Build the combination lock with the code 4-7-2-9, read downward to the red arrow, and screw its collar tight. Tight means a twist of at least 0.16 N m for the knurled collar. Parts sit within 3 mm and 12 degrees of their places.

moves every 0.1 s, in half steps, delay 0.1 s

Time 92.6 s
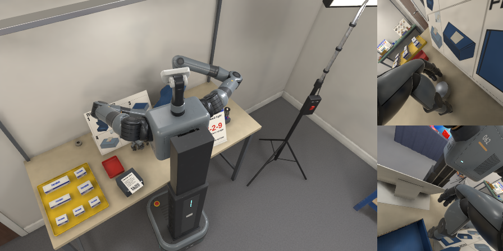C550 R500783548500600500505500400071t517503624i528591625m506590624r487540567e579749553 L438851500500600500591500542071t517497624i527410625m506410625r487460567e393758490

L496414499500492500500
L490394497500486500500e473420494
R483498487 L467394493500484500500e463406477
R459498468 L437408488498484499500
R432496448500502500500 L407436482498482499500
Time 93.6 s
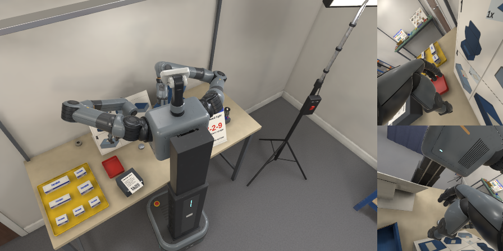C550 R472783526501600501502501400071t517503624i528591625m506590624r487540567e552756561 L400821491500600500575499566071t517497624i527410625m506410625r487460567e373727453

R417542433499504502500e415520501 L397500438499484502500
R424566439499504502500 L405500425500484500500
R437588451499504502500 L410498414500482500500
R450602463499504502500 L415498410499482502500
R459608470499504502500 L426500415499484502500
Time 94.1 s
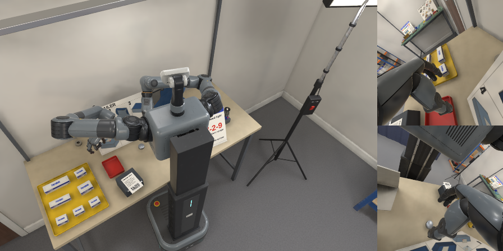C550 R453802511501600500499500400071t517503624i528591625m506590624r487540567e534765558 L375822470500600500564499577071t517497624i527410625m506410625r487460567e376720422

R463612471499504504500 L434500423499486502500
R464614473501504504500 L446504439500490500500
R464614473501504502500 L462510456500494500500
R464606473 L478512475
R469596477499502502500 L490506491499498502500
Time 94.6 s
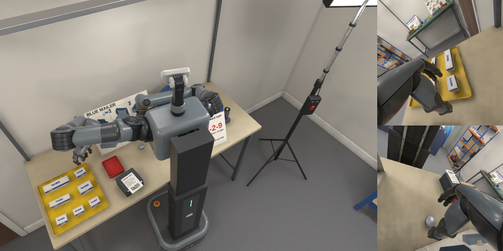C550 R443831502501600500496500400071t517503624i528591625m506590624r487540567e525777550 L362823455500600501558499581071t517497624i527410625m506410625r487460567e382718410

R476578483499502502500
R483560487
R490536493501502502500
R497514497
R500504500
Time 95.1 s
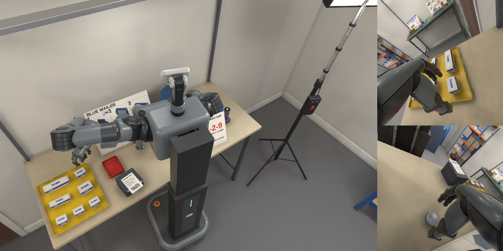C550 R439844499500600500494500400071t517503624i528591625m506590624r487540567e521782545 L362823455500600501558500582071t517497624i527410625m506410625r487460567e382718410

R502502501500500500500
Rm500499500
R501508498t500504500i500496500m500495500
R497522497
R495532495t500504500m500495500
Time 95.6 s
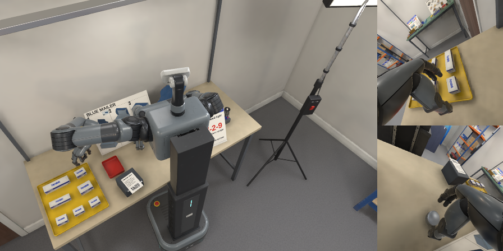C550 R439846499500600500494500400065t517506624i527588625m506587624r487540567e521783544 L362823455500600500558500582071t517497624i527410625m506410625r487460567e382718410

R497534497t500504500i500496500m500495500
R498530499t500504500i500496500m500495500e493502494
R500522500t500504500i500496500m500495500
R500512500t500504500i500496500m500495500
Rt500504500i500496500m500495500
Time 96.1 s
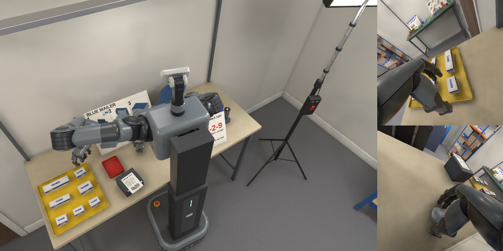C550 R438853498500600500494500400054t517511624i527582625m506580624r487540567e520784543 L362824455500600500558500582071t517497624i527410625m506410625r487460567e381718410

Rt500504500i500495500m500495500
Rt500504500i500495500m500495500
Rt500504500i500495500m500495500
Rt500504500i499495500m500495500
Rt500504500i499494500m500495500
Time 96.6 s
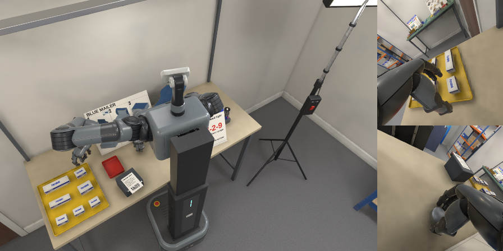C550 R438853498500600500494500400041t517517624i526576625m506572624r487540567e520784543 L362823455500600500558500582071t517497624i527410625m506410625r487460567e381718410

Rt500504500i499494500m500495500
Rt500505500i499494500m500495500
Rt499500500i499494500m500501500
Rt500499500i500496500m500501500
Rt500509499i500496499m500496499r500500499
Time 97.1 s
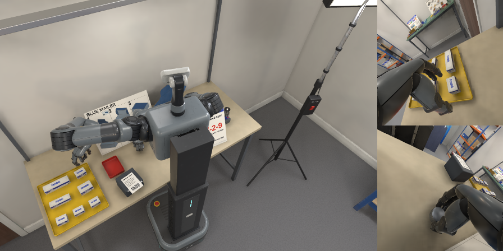C550 R438853498500600500494500400036t517517624i526569625m506570625r487540567e520784543 L362823455500600500558500582071t517497624i527410625m506410625r487460567e381718410

Rt501517497i500494498m500492498r500500497
R511482505t501511498i500497499m500495499
R526452510500498500500t501511498i500495499r500500497
R541424518500496500500t502512498i499493499m500494498r500500497
R552406521500494500500t502514497i499492498m500493497r500500497
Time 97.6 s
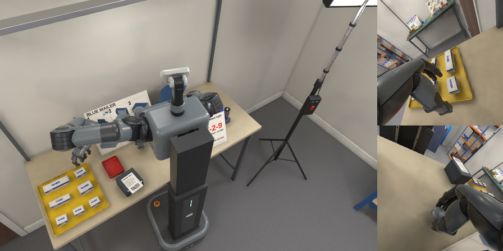C550 R443844500500600500496500400032t517521624i526569625m506568625r487540563e525781547 L362824455500600500558500582071t517497624i527410625m506410625r487460567e381718410

R559396525500492500500t502515497i499491498m500492497r500500497
R561396526501492498500t502517496i499491497m500491497r500500497
R568404532499492498500t502518496i499490497
R578416539499492498500r500501498
R590436548499490498500r500501498
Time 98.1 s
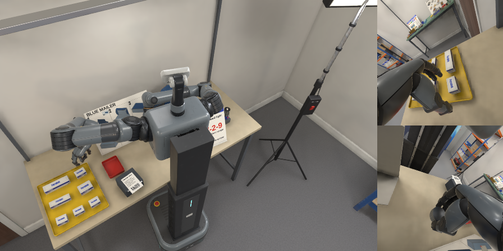C550 R460818509499600501503501400031t517521623i526569625m506568624r487540559e542770556 L362824455500600501558500582071t517497624i527410625m506410625r487460567e381718410

R600456557499490498500
R605476563501492498500e604456500
R607490563501492498500r500501499e605454490
R607498563499492498500e599456480
R607500563499492498500e595452473
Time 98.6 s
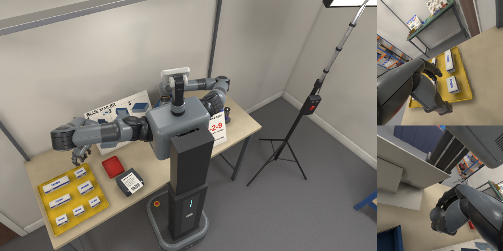C550 R488812526499600500510500401031t517521623i526569625m506568624r487542557e569759555 L362823455500600501558500582071t517497624i527410625m506410625r487460567e382718410

R606500565501490498500
R606500567501490498500
R608500566499492498500
R608500566499492498500
R606500565501492498500
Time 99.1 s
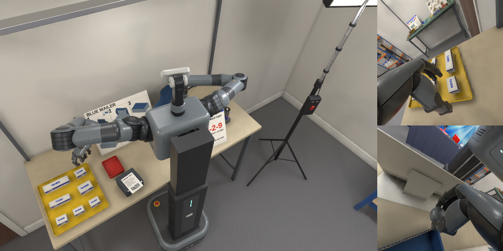C550 R516812543499600500518500402031t517521623i526569625m506568624r487542557e590745545 L362823455500600500558500582071t517497624i527410625m506410625r487460567e382718410

R606500565501492498500
R609500564501492498500
R610498560501490498500
R613498550501490498500
R618500539501492498500
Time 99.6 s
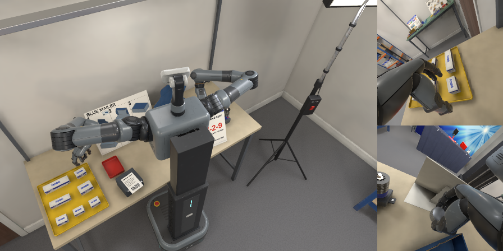C550 R544812560499600500526500403031t517521623i526569625m506568624r487542557e600732535 L362823455500600500558500582071t517497624i527410625m506410625r487460567e382718410

R622500526501492498500
R623500514501492498500
R617500506501492498500
R604500500501492498500
R582504498
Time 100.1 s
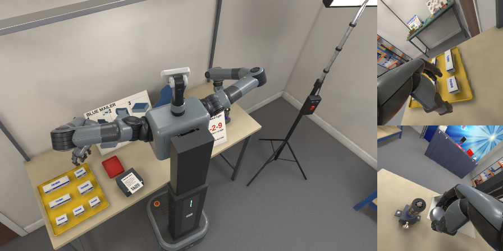C550 R575812564500600500533500405031t517521623i526569625m506568624r487542557e603717524 L362823455500600501558500582071t517497624i527410625m506410625r487460567e382718410

R559510498500498500500
R535510500500498500500
R515504500
hold
R498500499501500498500
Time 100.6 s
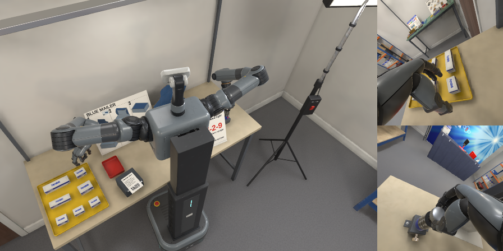C550 R584814564499600500534500406031t517521623i526569625m506568624r487542557e603714522 L362823455500600500558500582071t517497624i527410625m506410625r487460567e382718410

R498500499
hold
R500504500
R502514501
R500518500
